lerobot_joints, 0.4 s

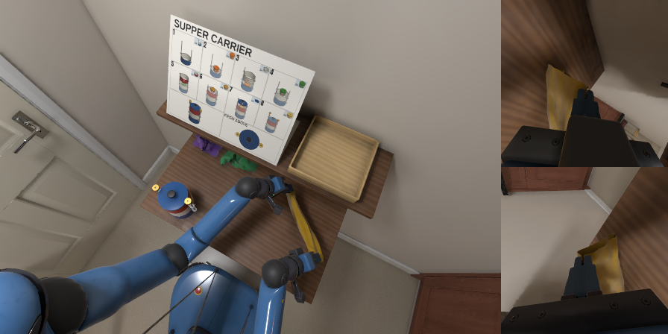R joints -20 -12 128 -43 -91 -35, 445 -242 150, 52 -53 -67, -47 48 -74, 2. L joints -20 18 92 20 -67 64, 629 -57 150, 52 -53 -67, 47 -48 74, 2. Torso joints 692. Base. Camera 293 -51 1037, 36 17 -92, 47 -88 2
{"right_j1.pos": -20.3, "right_j2.pos": -11.5, "right_j3.pos": 127.6, "right_j4.pos": -42.7, "right_j5.pos": -91.2, "right_j6.pos": -35.2, "right_grip.pos": 3, "left_j1.pos": -19.6, "left_j2.pos": 18.4, "left_j3.pos": 92.2, "left_j4.pos": 20.5, "left_j5.pos": -67.1, "left_j6.pos": 64.0, "left_grip.pos": 2, "t1.pos": 691.8, "forward.pos": 0.0, "left.pos": 0.0, "turn_left.pos": 0.0}

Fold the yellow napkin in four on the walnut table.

{"right_j1.pos": -22.3, "right_j2.pos": -13.3, "right_j3.pos": 125.1, "right_j4.pos": -43.5, "right_j5.pos": -89.4, "right_j6.pos": -30.9, "right_grip.pos": 3, "left_j1.pos": -19.1, "left_j2.pos": 16.2, "left_j3.pos": 91.5, "left_j4.pos": 21.4, "left_j5.pos": -64.5, "left_j6.pos": 62.2, "left_grip.pos": 3, "t1.pos": 691.8, "forward.pos": 0.1, "left.pos": 0.0, "turn_left.pos": 0.0}
